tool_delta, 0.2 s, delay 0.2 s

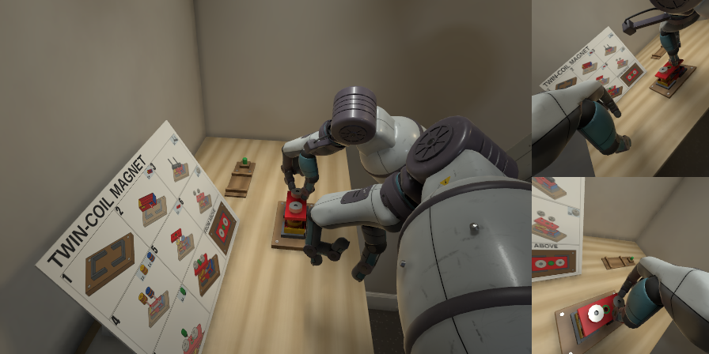R 80 477 699, -1 100 -1, -55 0 84, 12, tips 21 36 153, 23 81 154, 9 56 79. L 115 417 402, -1 100 0, 90 1 -43, 29, tips 22 -24 154, 22 -92 155, 9 -54 92. Base. Camera 570, 0 54 84, 100 0 0

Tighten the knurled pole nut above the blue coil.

R500500499499498468501t500499500i501500500m500500501 L501500500500500500501t500500500i500500500m500499500 B500500500
